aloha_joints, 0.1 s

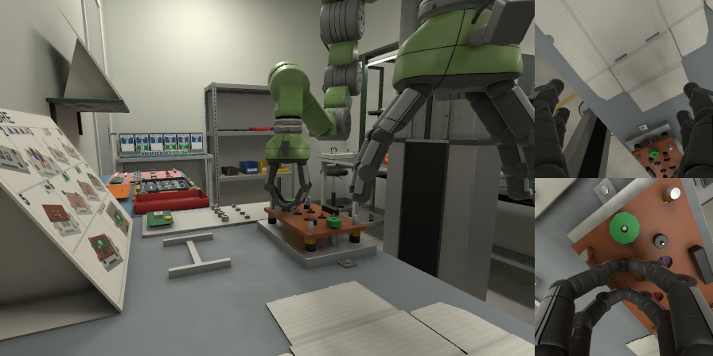R joints -37 -9 33 88 129 138 18, 386 41 73, 3 6 -100, -84 54 0, 7, tips 18 -12 146, 18 12 146, -18 5 145, -18 -5 145. L joints 32 -24 78 62 114 155 -132, 404 398 174, 0 0 -100, 83 -56 0, 126, tips 18 74 147, 18 -74 147, -18 -74 147, -18 74 147. Torso joints 765. Base. Camera 661 585 228, -38 -91 -16, -92 39 -1
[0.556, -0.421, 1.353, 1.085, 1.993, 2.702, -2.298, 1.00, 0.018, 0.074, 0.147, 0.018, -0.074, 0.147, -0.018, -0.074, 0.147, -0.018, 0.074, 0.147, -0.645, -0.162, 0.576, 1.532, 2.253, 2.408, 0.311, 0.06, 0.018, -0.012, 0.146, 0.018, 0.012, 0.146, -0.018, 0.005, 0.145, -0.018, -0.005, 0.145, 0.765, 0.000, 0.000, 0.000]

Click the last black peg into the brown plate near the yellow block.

[0.556, -0.419, 1.353, 1.082, 1.993, 2.702, -2.298, 1.00, 0.018, 0.074, 0.147, 0.018, -0.074, 0.147, -0.018, -0.074, 0.147, -0.018, 0.074, 0.147, -0.645, -0.157, 0.543, 1.534, 2.286, 2.363, 0.343, 0.00, 0.018, 0.013, 0.132, 0.018, -0.022, 0.126, -0.018, -0.026, 0.124, -0.018, 0.026, 0.124, 0.765, 0.000, 0.000, 0.000]
